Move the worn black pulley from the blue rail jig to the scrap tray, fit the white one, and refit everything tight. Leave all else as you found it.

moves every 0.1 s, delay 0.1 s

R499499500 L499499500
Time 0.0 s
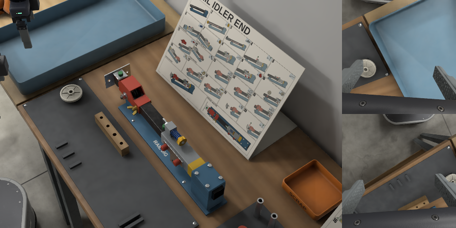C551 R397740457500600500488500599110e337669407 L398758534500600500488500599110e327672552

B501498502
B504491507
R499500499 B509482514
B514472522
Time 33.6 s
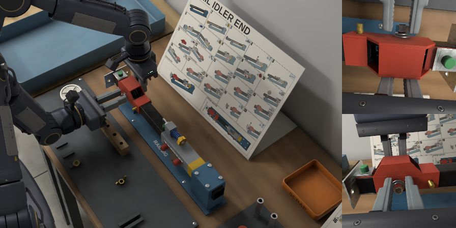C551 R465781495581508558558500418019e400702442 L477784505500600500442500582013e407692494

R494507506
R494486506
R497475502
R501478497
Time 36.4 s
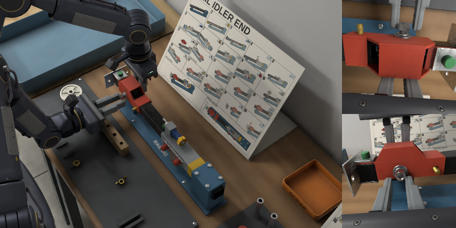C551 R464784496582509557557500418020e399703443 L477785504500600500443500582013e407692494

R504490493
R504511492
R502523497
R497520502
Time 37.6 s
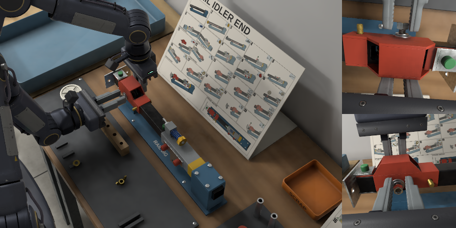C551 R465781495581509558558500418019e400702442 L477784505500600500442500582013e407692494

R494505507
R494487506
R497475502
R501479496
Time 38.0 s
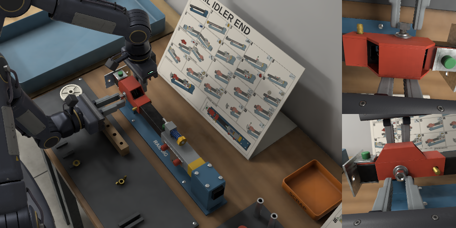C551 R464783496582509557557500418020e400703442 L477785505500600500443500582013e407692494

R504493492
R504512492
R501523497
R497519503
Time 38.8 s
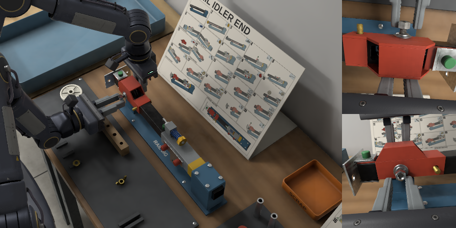C551 R464785496582509557557500418020e400705444 L477785505500600500443500582013e407692494

R504492492
R504511492
R502523497
R497520502
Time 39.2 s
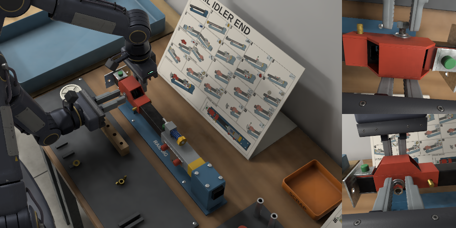C551 R465783495581509557558500418019e400705444 L477784505500600500442500582013e407692494

R494506507
R494487506
R497476502
R500484500502499497500
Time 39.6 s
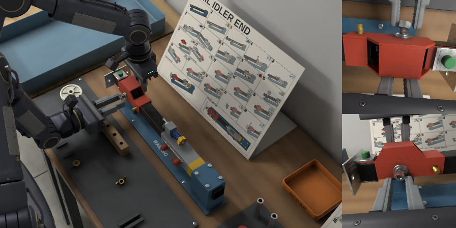C551 R464784496582509557557500418020e400703443 L477785505500600500443500582013e407692494

R501502497503499495500
R501507497503499496500
hold
hold
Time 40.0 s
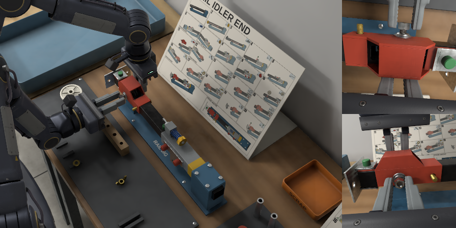C551 R464783496582503558558500418019e399707445 L477785505500600500442500582013e407692494

R499500499500500500481
hold
hold
R500499499
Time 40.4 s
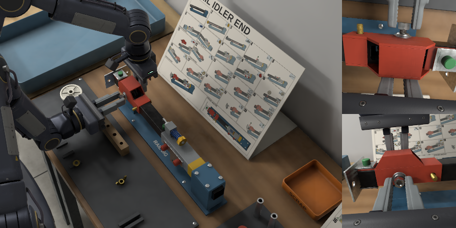C551 R464783496582503558558500418015e399707445 L477785505500600500442500582013e407692494

Re497500499
hold
hold
R498499498
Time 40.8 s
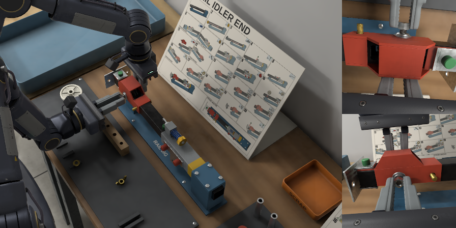C551 R464783496582503558558500418014e398707445 L477785505500600500442500582013e407692494

R497499497
hold
L500499500
hold
hold
R499499499
R500499499500500500510
R500499500500500500505
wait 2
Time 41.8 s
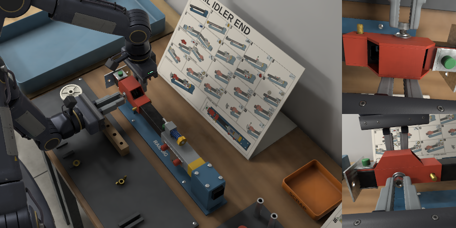C551 R464783496581504558558500418014e398707444 L477784505500600500442500582013e407692494

R500498498
R502493496499500502500
R503490494497500504500
R502503495
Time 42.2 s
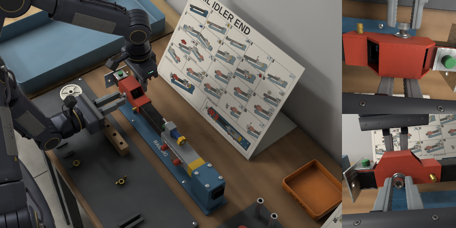C551 R465781495581506558558500419019e399703442 L477785505500600500442500582013e407692494

R501518498499501501500
R497519503
R495507507
R494487506
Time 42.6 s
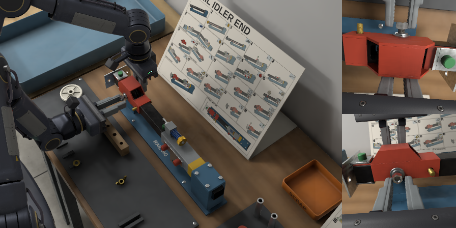C551 R465786495581508557558500418019e400707445 L477784505500600500442500582013e407692494

R497475502
R501478497
R504490493
R504510492
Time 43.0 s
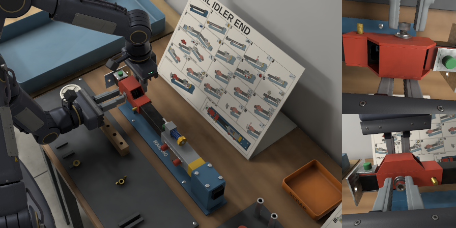C551 R464780496582509557557500418019e400701441 L477785505500600500442500582013e407692494

R502523496
R497521502
R495508507
R494487507
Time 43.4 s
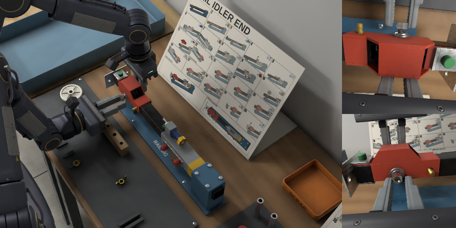C551 R464787496582508557557500418019e399707445 L477784505500600500442500582013e407692494

R497476503
R499484499502499498500
R500500497503499496500
R500508497
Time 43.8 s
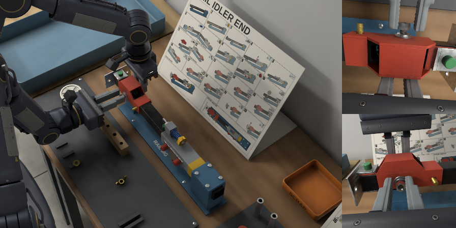C551 R464781496582506557557500418019e399705443 L477785505500600500442500582013e407692494

R501504498501500498500
hold
R500499499501500500482
hold
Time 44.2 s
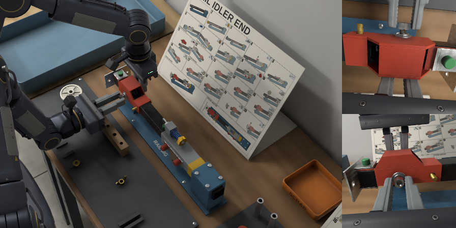C551 R464783496582503557557500418019e399707445 L477785505500600500442500582013e407692494

hold
hold
hold
R499499499
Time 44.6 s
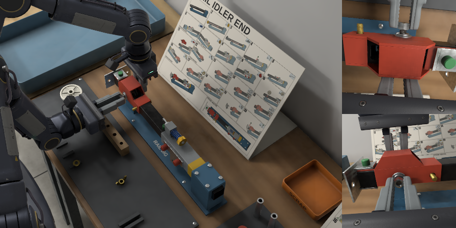C551 R464783496582504557557500418014e399707445 L477785505500600500442500582013e407692494

hold
R498499498
R497499497
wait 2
R499499498
R500499499500500499510
R500499499500500499505
R500499499500500500500
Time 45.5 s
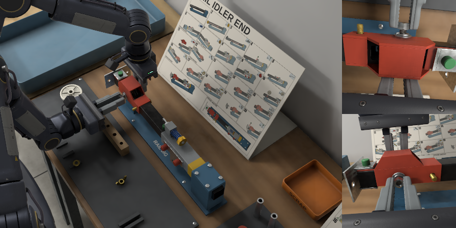C551 R464783496582503558558500418022e399707445 L477784505500600500442500582013e407692494

hold
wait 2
R500498499
R501493497499500502500
R502490495497500504500
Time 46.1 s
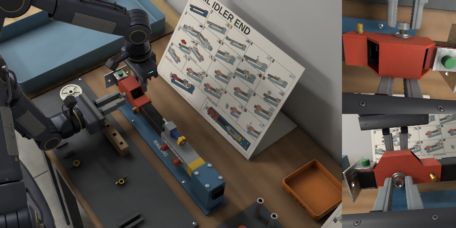C551 R464783496582504558558500418019e399705444 L477785505500600500442500582013e407692494

R502503495
R501518497
R497519503
R495507507
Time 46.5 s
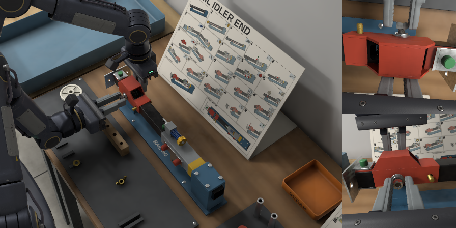C551 R465784495581508558558500419019e400705444 L477784505500600500442500582013e407692494

R495488506500500501500
R497476502
R501478497
R504491492
